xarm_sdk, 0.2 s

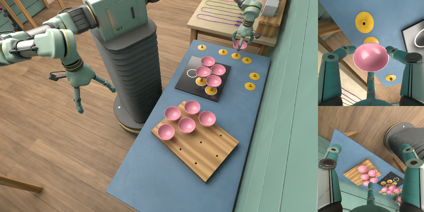R 437 -329 386, 0 0 -100, -57 82 0, 142, tips 0 -82 147, 71 41 147, -71 41 147. L 408 627 102, -1 2 -100, 51 -86 -2, 78, tips 0 46 146, 41 -24 146, -41 -23 146. Base. Camera 967 -319 952, -48 25 -84, 56 83 -8
right.set_servo_cartesian([437.4, -328.6, 385.8, -180.0, 0.0, -145.1])
right.set_gripper_position(850)
right.move_thumb(0.0, -81.8, 146.7)
right.move_index(70.7, 40.8, 146.7)
right.move_middle(-70.7, 40.8, 146.7)
left.set_servo_cartesian([408.2, 627.3, 102.2, -178.7, 0.1, 30.9])
left.set_gripper_position(465)
left.move_thumb(0.0, 46.3, 146.2)
left.move_index(40.8, -23.7, 146.3)
left.move_middle(-41.0, -23.5, 146.4)
base.move(0.0, 0.0, 0.0)

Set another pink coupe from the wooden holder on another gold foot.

right.set_servo_cartesian([437.4, -328.3, 385.9, -180.0, 0.0, -145.1])
left.set_servo_cartesian([408.4, 627.5, 94.7, -178.7, 0.2, 30.9])
left.set_gripper_position(377)
left.move_thumb(0.0, 39.8, 145.7)
left.move_index(31.8, -19.7, 145.3)
left.move_middle(-32.0, -18.0, 145.4)
base.move(-0.1, 0.1, 0.0)
